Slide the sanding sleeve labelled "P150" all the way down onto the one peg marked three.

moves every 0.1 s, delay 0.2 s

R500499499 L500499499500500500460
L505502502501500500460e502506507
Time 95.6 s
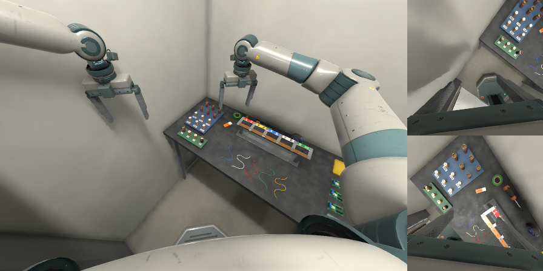C551 R538617392500600500599500513128e604559339 L424600352500600500599500513128e375496293

L513506506502499500460e504513514
L522512512503498501460e507521522
L530518519504497501460e510529530
L535523526505497501500e513538536
L539527532506497501500e518543540
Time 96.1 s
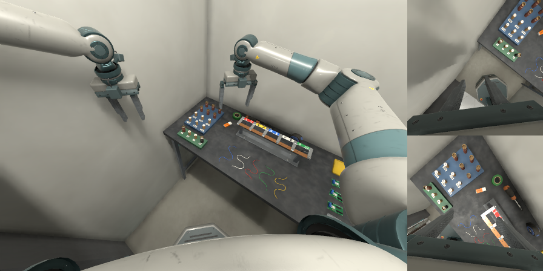C551 R538617393500600500599500513128e604559340 L430603356499600502599500515047e376499296

L539530536506497501500e527539540
L538532538506497501500e536532539
L535534541506497501500e540528536
L534534541506497501500e542527533
L532535540506497500500e541529530
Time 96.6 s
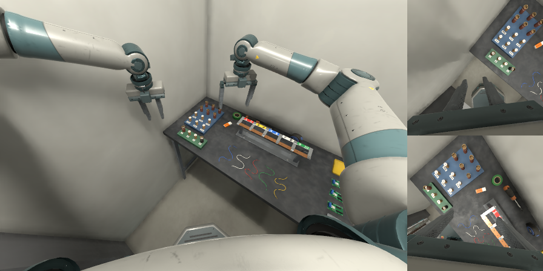C551 R538617392500600500599500513128e604559339 L447617372497599510598501520047e389516315

L531537539507497500500e542531528
L529540538507497501500e543534526
L528543536507497501500e542537523
L524543531507497501500
L519542524506497501500e528544515
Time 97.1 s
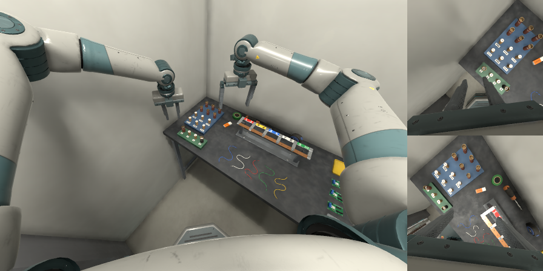C551 R538617392500600500599500513128e604559339 L460633388495598517597501524047e404526325

L513538516506498501500e517543510
L506532509505498501500e511534506
L501525504e509523504
L499517501
L499512499
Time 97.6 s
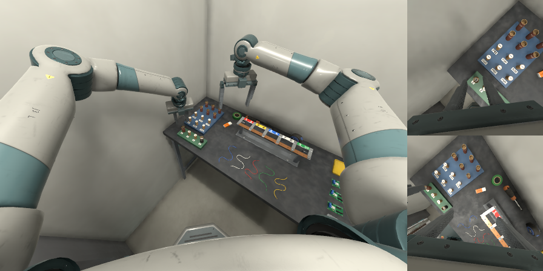C551 R538617392500600500599500513128e604559339 L467650397493597524596500528047e415543331

L499507499
L499504499
hold
hold
hold
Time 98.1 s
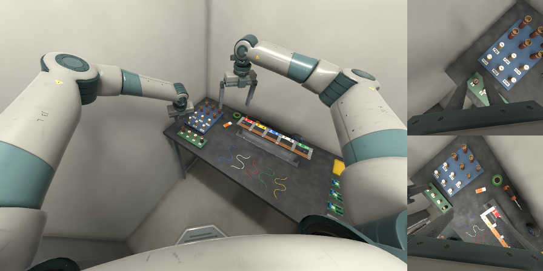C551 R538617392500600500599500513128e604559339 L467655397492597525596500528047e416547332

hold
hold
L499498498
L498498497
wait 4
L500505499
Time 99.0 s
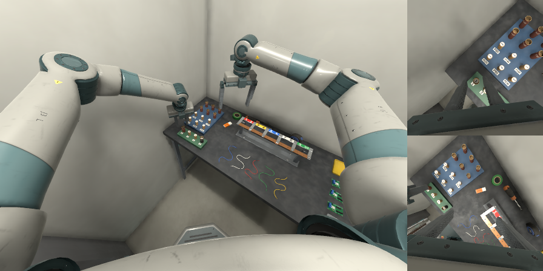C551 R538617392500600500599500513128e604559339 L467655397492597525596500528047e416546332

L500511499
L500519499
L500523499
L500523499
L500518499
L500512498e500518499
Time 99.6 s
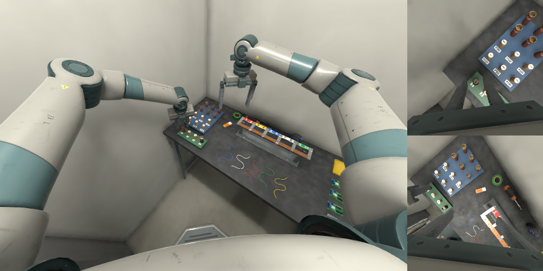C551 R538617392500600500599500513128e604559339 L467661397492597524596500529047e417551332

L499506498e498516499
Le497514499
L499500499
hold
hold
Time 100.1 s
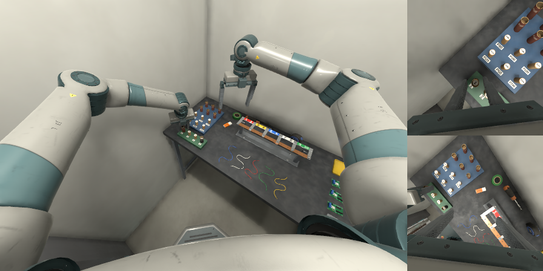C551 R538617392500600500599500513128e604559339 L467667397492597524596500528047e417557332

hold
L499499499500500500468
hold
hold
L499499498
L499497498
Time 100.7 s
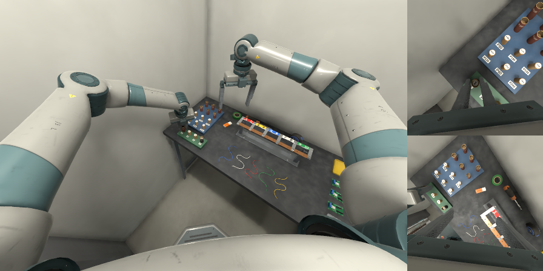C551 R538617392500600500599500513128e604559339 L467666397492597524596500528021e417558332

L499493498501500500492
L499486498
L499478498
L501471498
Re496501502 L504465496e499478500
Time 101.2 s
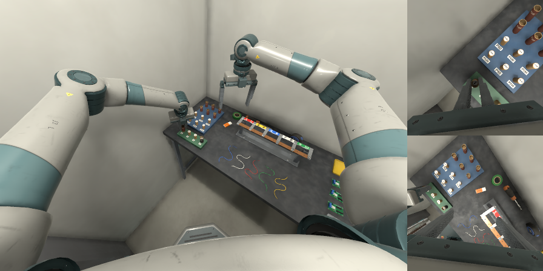C551 R538617392500600500599500513128e604559339 L467664397492596525596500528021e416556332

L513466489e505476501
L525473481
R500499498 L534484474
L537493472
L533500475
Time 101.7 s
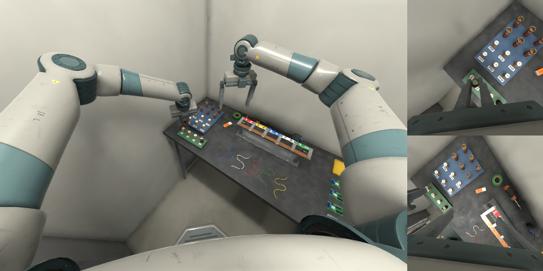C551 R538617392500600500599500513128e604559339 L473651393493596525596500528021e416547332

L527504479
L519507484
L512508489
L506508494e508505501
L502507498
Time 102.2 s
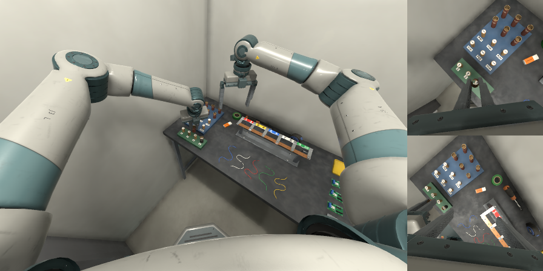C551 R538617392500600500599500513128e604560339 L486652384492596525596500529021e423546333

L500505499
L499503499
hold
hold
hold
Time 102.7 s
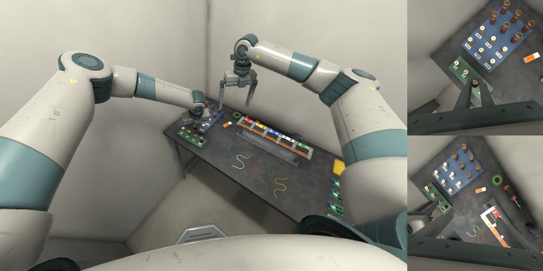C551 R538617392500600500599500513128e604559339 L487655383492597525596500528021e425547333

L499500499
L499502498
L499504497
L499505497
L499505498
L499506498
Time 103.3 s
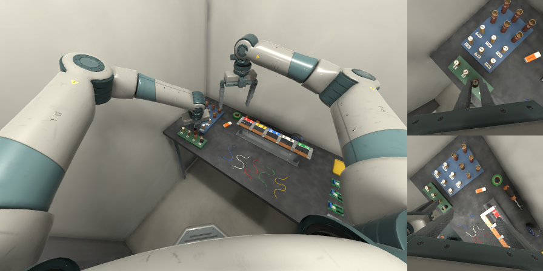C551 R538617392500600500599500513128e604559339 L487656383492596525596500528021e425547334

L499506499
L499506499
L499505499
L499506498
L499506499
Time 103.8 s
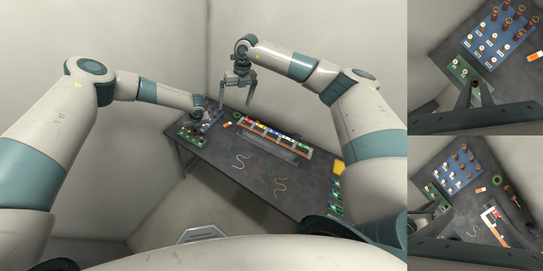C551 R538617392500600500599500513128e604559339 L487659383492597525596500528021e426550334

L499506499
L499506499
L499506498
L499506498
L499506498
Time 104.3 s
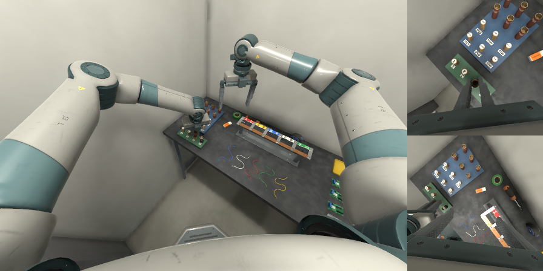C551 R538617392500600500599500513128e604559339 L487662383492597525596500528021e426553334

L499506498
L499506499
L499505499
L499505499
L500505498
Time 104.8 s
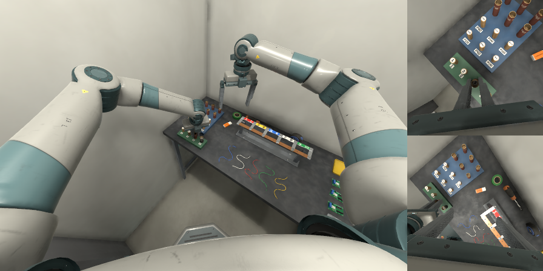C551 R538617392500600500599500513128e604559339 L487665383492597525596500528021e426555334

L500504498
hold
hold
L499499499500500500500
hold
hold
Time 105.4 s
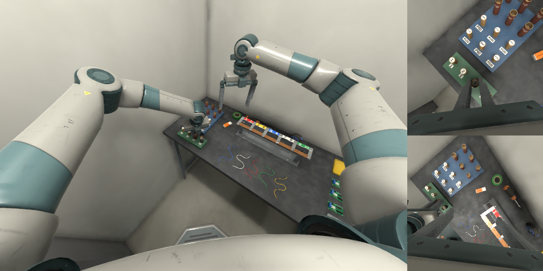C551 R538617392500600500599500513128e604559339 L487666383492596525596500529021e427556334

hold
L499499499500500500525
hold
hold
hold
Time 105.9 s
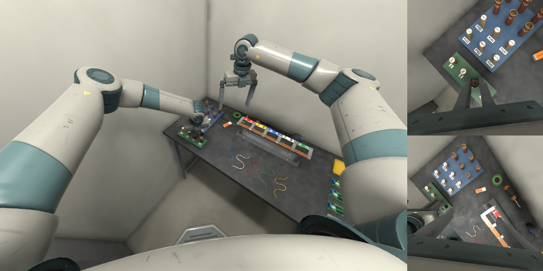C551 R538617392500600500599500513128e604559339 L487666383492596525596500529038e427556334

hold
L500493498
L500486498500500499500
L499473499
L498462499
L499455499e495471499
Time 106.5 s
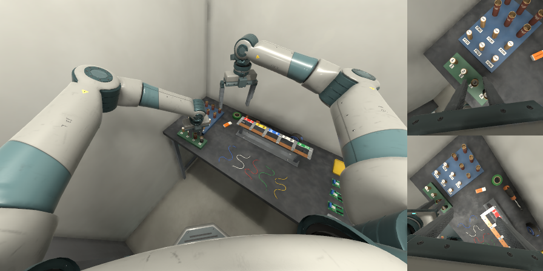C551 R538617392500600500599500513128e604559339 L487662383493597525596500528046e425553334

L499455498
L500462498
L500472499
L499483499
hold
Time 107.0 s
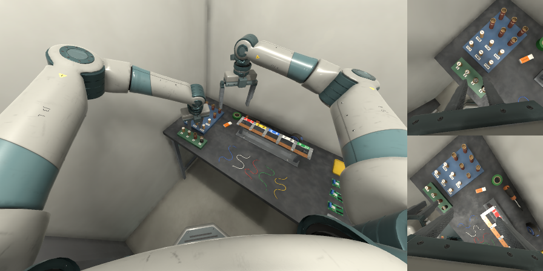C551 R538617392500600500599500513128e604559339 L487646383493597525596500528046e423543333

hold
hold
hold
hold
hold
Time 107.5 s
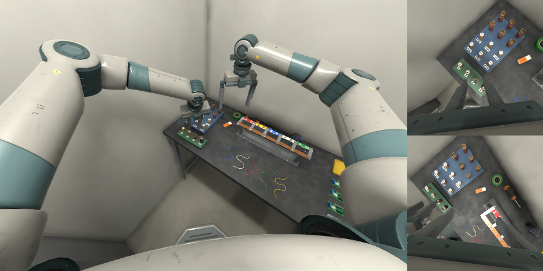C551 R538617392500600500599500513128e604559339 L487643383493597525596500528046e422540333

hold
hold
hold
hold
hold
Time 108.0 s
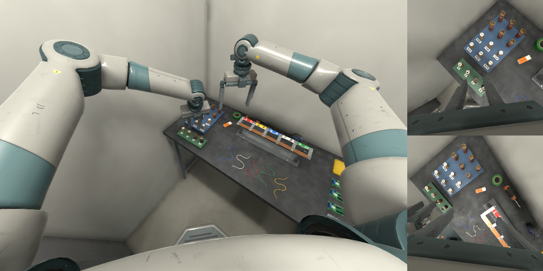C551 R538617392500600500599500513128e604559339 L487643383493597525596500528046e422541333

done
